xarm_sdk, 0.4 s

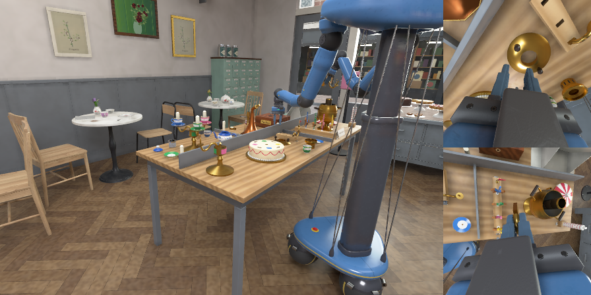R 661 -113 442, 52 9 -85, 72 -58 38, 11. L 536 307 145, -4 0 -100, -27 -96 1, 31. Base. Camera -1256 945 555, 94 -11 -31, -12 -99 1
right.set_servo_cartesian([661.2, -113.3, 442.1, 155.7, -21.3, 60.7])
right.set_gripper_position(95)
left.set_servo_cartesian([536.5, 306.8, 144.9, 179.4, 2.2, -15.8])
left.set_gripper_position(276)
base.move(0.0, 0.0, 0.0)

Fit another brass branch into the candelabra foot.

right.set_servo_cartesian([660.8, -113.3, 442.7, 155.7, -21.3, 60.7])
right.set_gripper_position(0)
left.set_servo_cartesian([593.4, 202.0, 143.2, 180.0, 1.3, -34.2])
base.move(0.0, -0.1, 0.0)
